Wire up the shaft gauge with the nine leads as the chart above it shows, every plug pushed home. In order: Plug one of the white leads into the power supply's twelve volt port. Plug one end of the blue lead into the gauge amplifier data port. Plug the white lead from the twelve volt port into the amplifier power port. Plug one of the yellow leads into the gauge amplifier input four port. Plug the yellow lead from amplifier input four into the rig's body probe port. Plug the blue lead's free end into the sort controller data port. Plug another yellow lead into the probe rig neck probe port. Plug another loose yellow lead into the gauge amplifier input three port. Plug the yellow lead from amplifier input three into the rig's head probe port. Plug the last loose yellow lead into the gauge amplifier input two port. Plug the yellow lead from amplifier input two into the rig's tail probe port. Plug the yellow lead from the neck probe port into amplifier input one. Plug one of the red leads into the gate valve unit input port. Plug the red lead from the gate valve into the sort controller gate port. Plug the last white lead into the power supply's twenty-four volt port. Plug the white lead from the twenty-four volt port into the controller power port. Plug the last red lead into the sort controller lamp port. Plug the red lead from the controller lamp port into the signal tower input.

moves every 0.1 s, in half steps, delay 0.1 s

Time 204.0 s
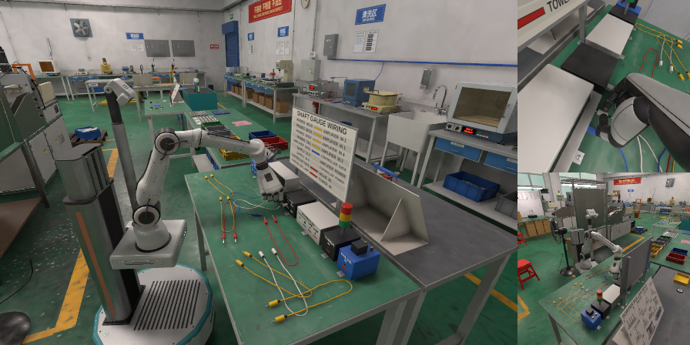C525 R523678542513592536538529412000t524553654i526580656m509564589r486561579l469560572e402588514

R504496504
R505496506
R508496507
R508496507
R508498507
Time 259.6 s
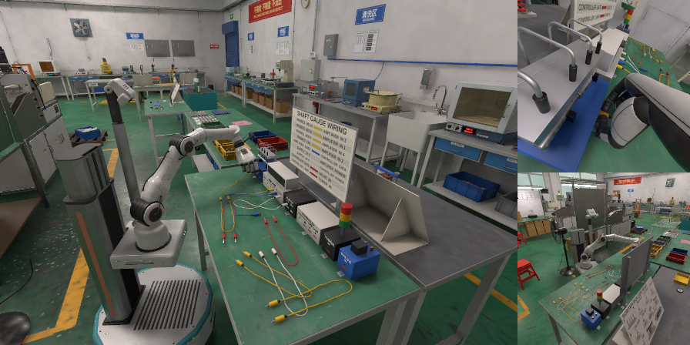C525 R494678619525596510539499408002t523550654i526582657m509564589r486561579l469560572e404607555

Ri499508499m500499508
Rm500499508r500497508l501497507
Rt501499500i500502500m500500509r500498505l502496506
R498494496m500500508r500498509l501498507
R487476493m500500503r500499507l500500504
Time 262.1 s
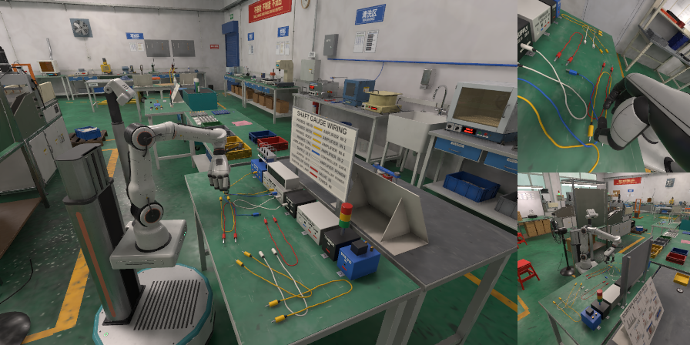C525 R459669547510599500501500400009t524545654i525589656m509561605r486557594l470555584e375582509

hold
R499498498
hold
B501496500
B505486500
B510471500
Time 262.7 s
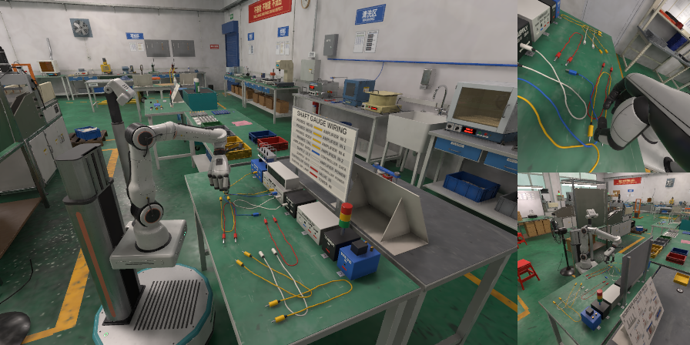C525 R459669546510600499500499400009t524545654i525589656m509561605r486557594l470555584e377582507

B515458500
B517450499
B518449499
B517453500
B514460500
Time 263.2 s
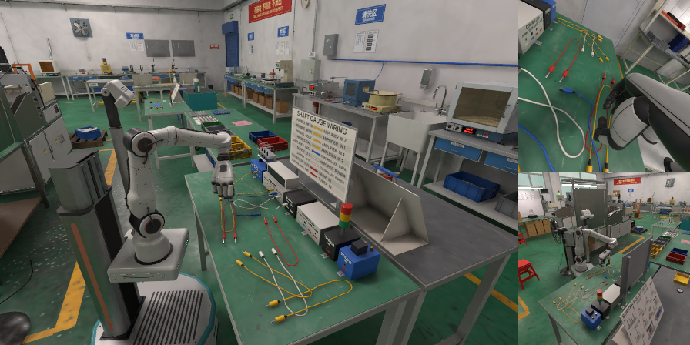C525 R469669522510600499500499400009t524545654i525589656m509561605r486557594l470555584e387582482

B509473500
B504487500
hold
hold
hold
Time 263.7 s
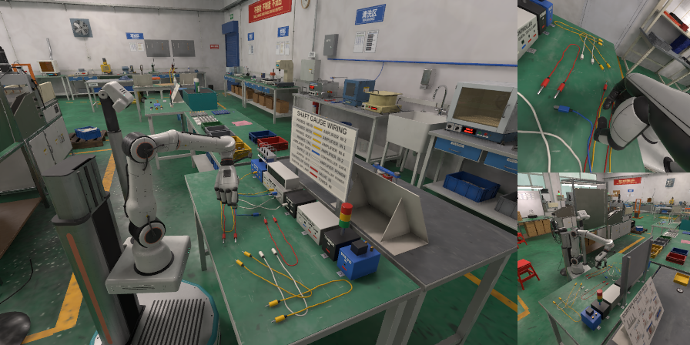C525 R473669513510600500500500400009t524545654i525589656m509561605r486557594l470555584e390582475

hold
R505508497500504500500
R514520497500508500500
R521530496500512500500
R525536496500514500500
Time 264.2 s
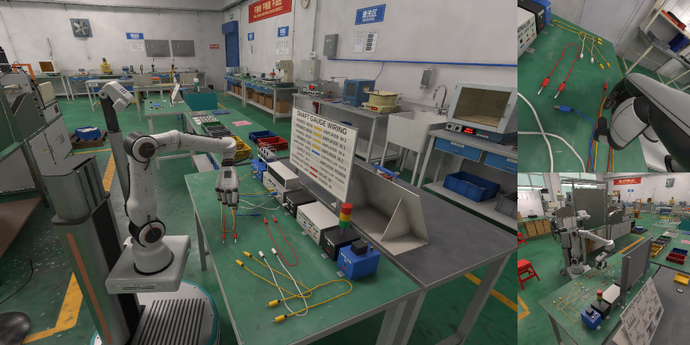C525 R475672512510600499496499400009t524545654i525589656m509561605r486557594l470555584e393582478

R525542496502512499500
R521542496502510499500
R512536496
R504528498
R499522498
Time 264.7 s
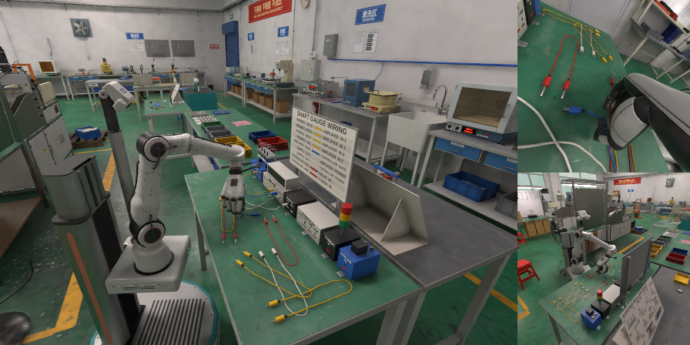C525 R480683512509600498487499401009t524545654i525589656m509561605r486557594l470555584e400584483

R499516498
R499510498
R499504498
hold
hold
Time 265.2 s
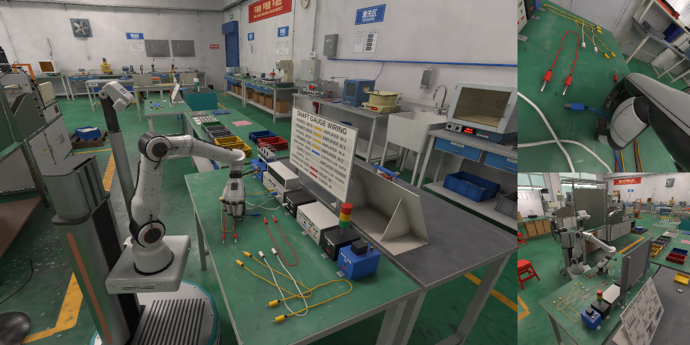C525 R480687512510600498488500401009t524545654i525589656m509561605r486557594l470555584e400584483

hold
R499500498
R499502498
R498502496
R499502498t500502500i500498500
Rt500504500i500496500
hold
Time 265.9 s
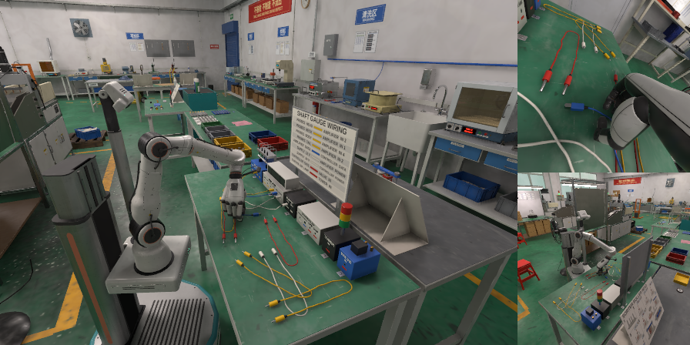C525 R480687512510599498488500401008t524546654i525588656m509561605r486557594l470555584e400584484

Rt500503501i500496501
Rt500502501i500496501
Rt500502501i500496501
Rt500503500i500495500
Rt500503500i501495500
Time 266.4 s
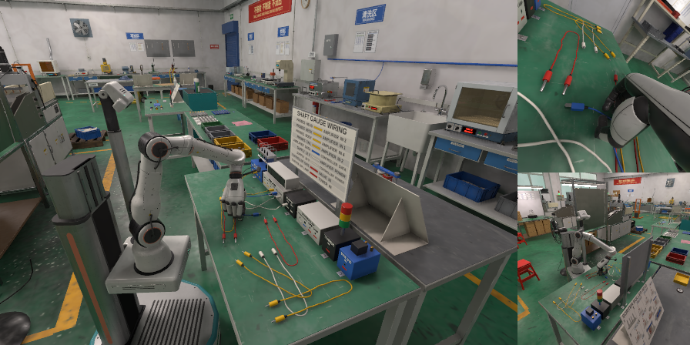C525 R480687512510599498488500401000t524550655i526583657m509561605r486557594l470555584e400584484

Rt500504500i501495500
Ri501495500
Rt500503500i500495500
Rt500503500i500495500
Rt500504500i500495500
